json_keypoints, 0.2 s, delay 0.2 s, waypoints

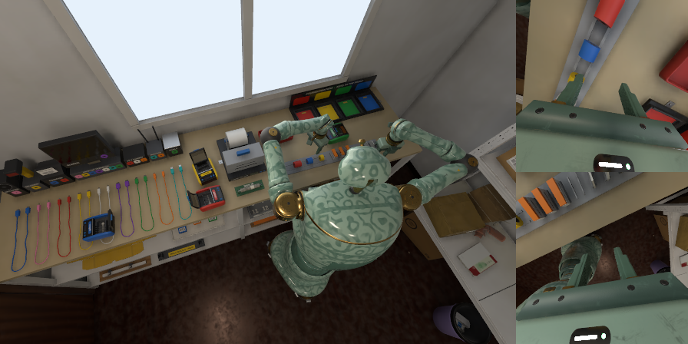R 374 -302 997, 0 0 -100, 4 -100 0, 44. L 494 0 909, -1 0 -100, 88 47 -1, 66. Base. Camera -207 409 2043, 45 -7 -89, -9 -100 3
{"right": {"points": [374.6, -301.4, 1117.3, 372.9, -269.6, 997.2, 375.2, -333.4, 997.3]}, "left": {"points": [494.9, -0.5, 1028.5, 531.4, 20.3, 908.2, 455.9, -20.2, 908.9]}, "base": [0.0, 0.0, 0.000]}

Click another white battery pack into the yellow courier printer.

{"right": {"points": [373.9, -299.6, 1117.7, 372.8, -268.0, 997.7, 374.3, -331.7, 997.8]}, "left": {"points": [494.6, 2.0, 1029.0, 531.3, 21.9, 908.6, 455.2, -17.5, 909.4]}, "base": [0.7, -5.8, -0.025]}
